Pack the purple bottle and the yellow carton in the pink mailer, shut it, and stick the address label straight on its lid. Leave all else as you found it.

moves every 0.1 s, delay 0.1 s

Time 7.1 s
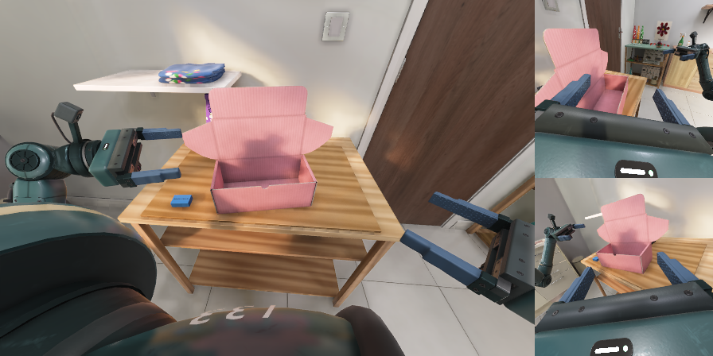C540 R558555295437507577578501563110e579614211 L454548330596506528527520406110e399600264 E525540

hold
L500500501
L500499505502499501500
L500498513505496502500
L499497523508494504500e493493509
L498496532511492505500e490489512
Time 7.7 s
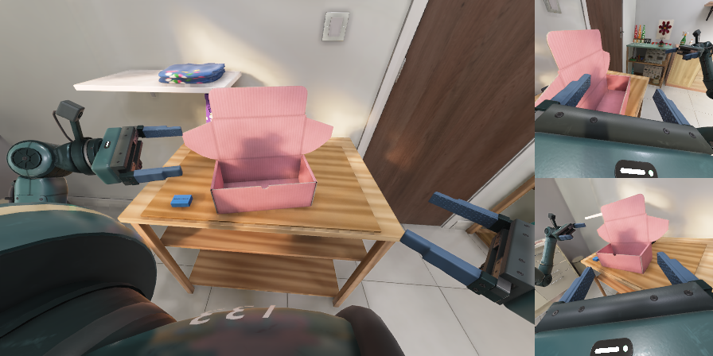C540 R558556295437507577578501563110e579614211 L454548334595507532529525408110e398599267 E525540

L498494540514490508500e488486516
L497492547519487510500e488484520
L495489553523485514500e486480522
L492486558527484517500e485476524
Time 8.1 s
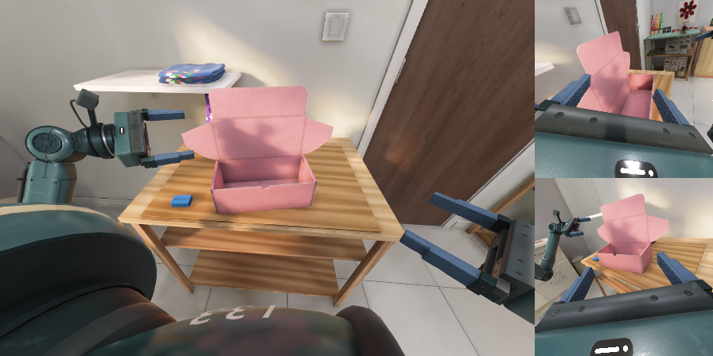C540 R558556295437507577578501563110e579614211 L453545352587509548538549422110e393592275 E525540

L490481561531483521500e485471525
L488476562535481526500e485467526
L486469561539481531500e485462526
L486462556543481536500e486458524
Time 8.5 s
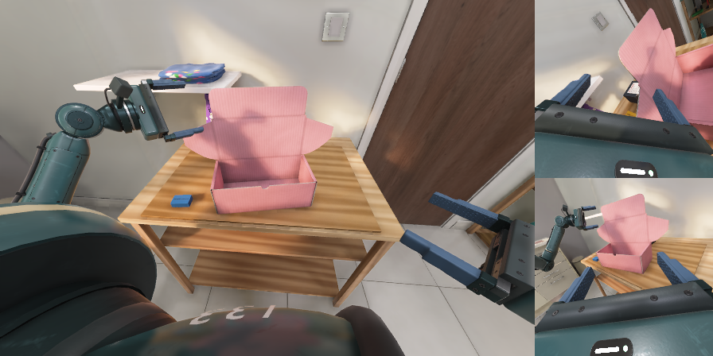C540 R558556295437507577578501563110e579614211 L450538374572508569533584456110e388582283 E525540

L487454550547482540500e488454522
L491447540550483545500e490450520
L496443530552485550500
L504442519553486554500
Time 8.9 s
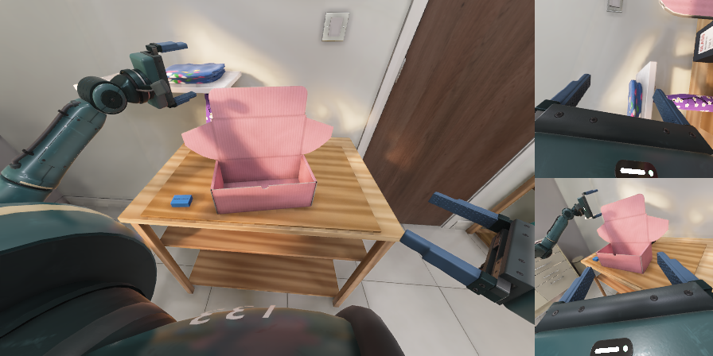C540 R558556295437507577578501563110e579614211 L445519395552490585482596523110e383563293 E525540

L510444508553488557500
L517452499552491559500
L521464492551494560500
L521478488548496561500
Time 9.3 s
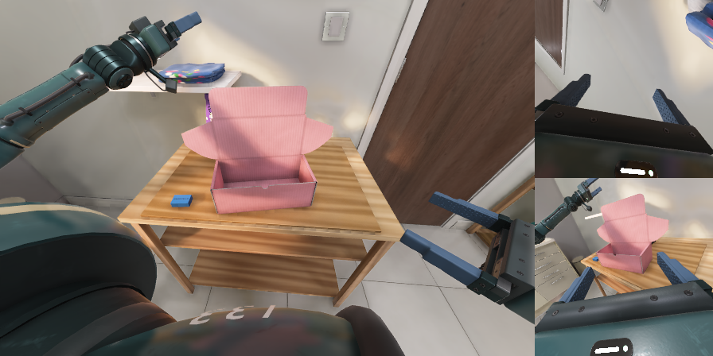C540 R558555295437507577578501563110e580614211 L449497399555468577423515562110e381539297 E525540

L517490485544498561500e506448491
L511502486540500560500e508449488
L502511487535502558500e510453486
L491518489529503556500e511458484
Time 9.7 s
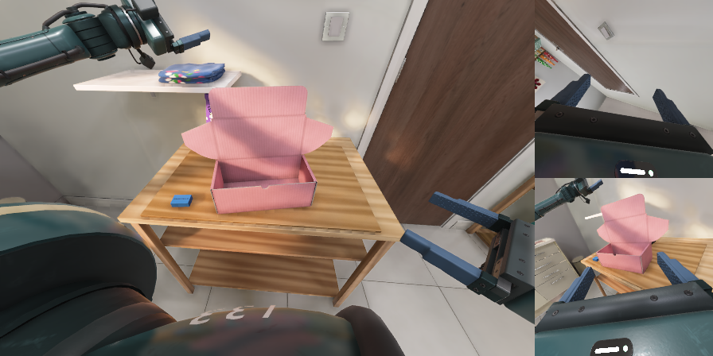C540 R558556295437507577578501563110e579614211 L457493393580486559463412530110e385513292 E525540

L481520490524504552500e511463483
L473519490518504548500
L468517491513503543500
L466513491510503537500
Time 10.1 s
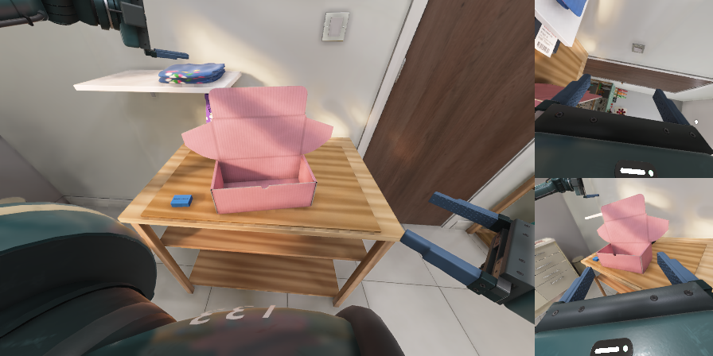C540 R558556295437507577578501563110e579614211 L448501389578528557535406498110e389499285 E525540

L467510491506503531500
L470507492503501524500
L477504493502501518500
L485502496501501511500
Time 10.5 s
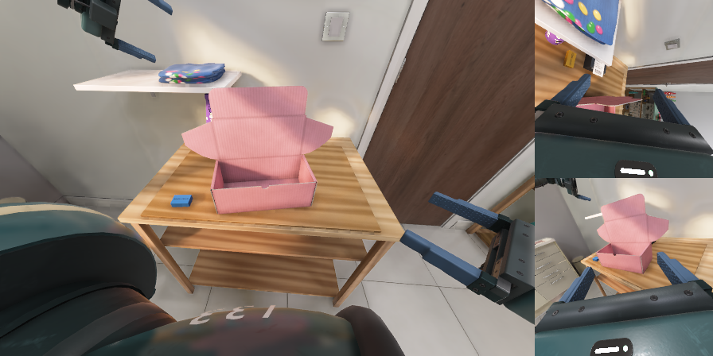C540 R558556295437507577578501563110e579614211 L436504386564550558568427489110e392494281 E525540

L493501498500500505500
hold
hold
hold
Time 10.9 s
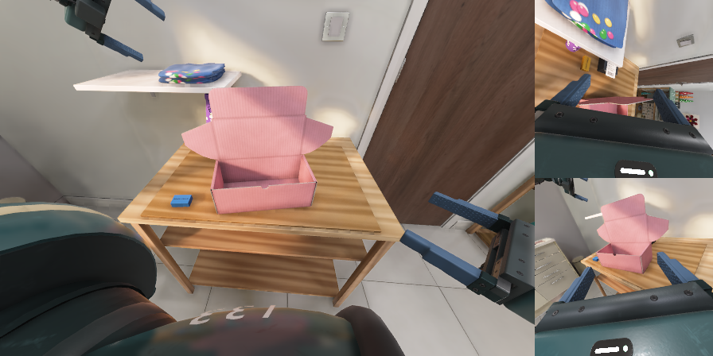C540 R558556295437507577578501563110e579614211 L432505384559556558575435488110e393492280 E525540

hold
B499502499
B499506498
B498510498
B497514497
B496517495
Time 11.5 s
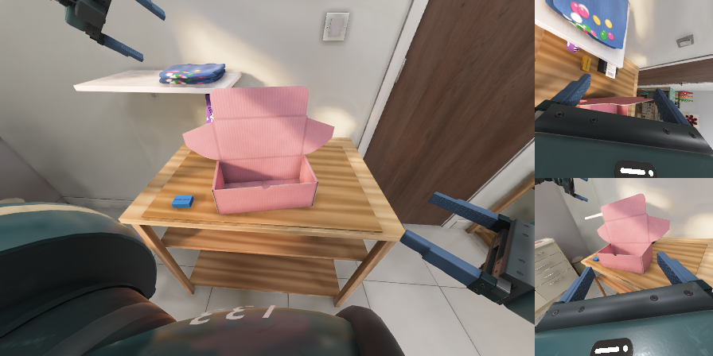C540 R558556295437507577578501563110e579614211 L432505384559556558575435488110e393492280 E525540

B495521494
B494524494
B494528493
B493530492
